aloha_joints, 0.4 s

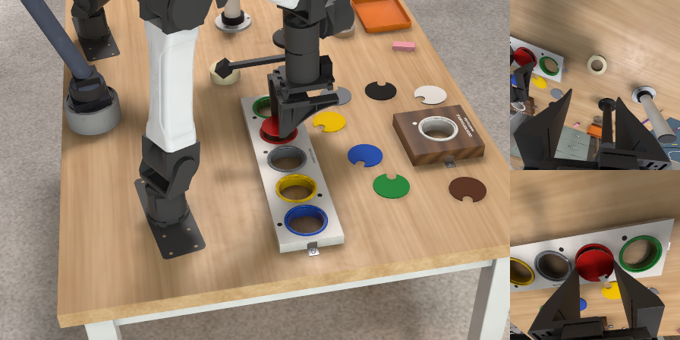R joints 20 8 114 58 91 29, 294 -195 40, 0 -2 -100, 15 99 -2, 59. L joints 45 11 80 80 90 44, 265 50 175, 12 -11 -99, 4 99 -11, 75. Camera -92 -1248 889, 23 72 -65, 94 -34 -5
[0.794, 0.185, 1.400, 1.395, 1.576, 0.760, 1.00, 0.354, 0.146, 1.995, 1.010, 1.592, 0.507, 0.78]

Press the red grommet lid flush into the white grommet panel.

[0.794, 0.185, 1.400, 1.395, 1.576, 0.760, 1.00, 0.354, 0.146, 2.007, 0.986, 1.592, 0.507, 0.65]
